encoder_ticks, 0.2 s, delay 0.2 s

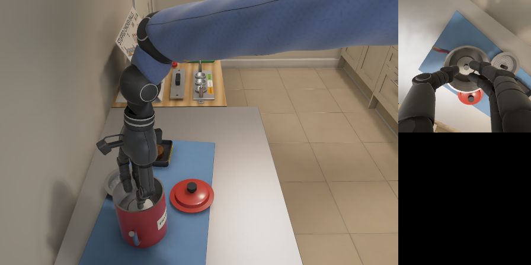R joints 126 -14 127 91 62 26 -85, 866 -429 170, 14 3 -99, 19 -98 0, 20, tips 0 -23 177, 15 19 178, -15 19 178. Torso joints 598. Camera 891 100 730, -25 -75 -61, -95 31 0
3485,1888,3489,3082,2755,2343,1079,20,0,-23,177,15,19,178,-15,19,178,598

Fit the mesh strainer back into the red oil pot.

3521,1935,3457,3101,2782,2256,935,23,0,-24,176,15,22,178,-15,22,178,598
